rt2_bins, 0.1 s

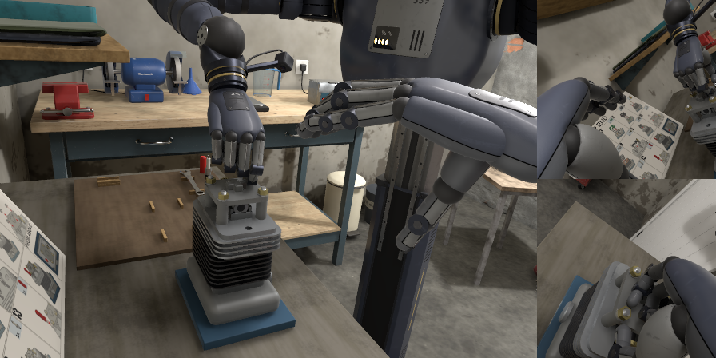R 470 -56 1053, 0 0 -100, 49 87 0, 11, tips 17 29 106, 17 66 108, 6 43 74, -10 40 66, -21 39 59. L 593 196 1166, 3 -65 -76, -4 76 -65, 96, tips 15 12 123, 21 -106 124, 4 -107 125, -13 -107 121, -28 -103 103. Base. Camera 895 335 1286, -72 -58 -36, -65 76 7

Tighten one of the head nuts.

0 128 128 128 127 128 152 226 128 128 128 128 128 128 128 128 128 128 128 128 128 128 128 128 128 128 128 128 128 0 128 128 128 128 128 128 128 128 128 128 128 128 128 128 128 128 128 128
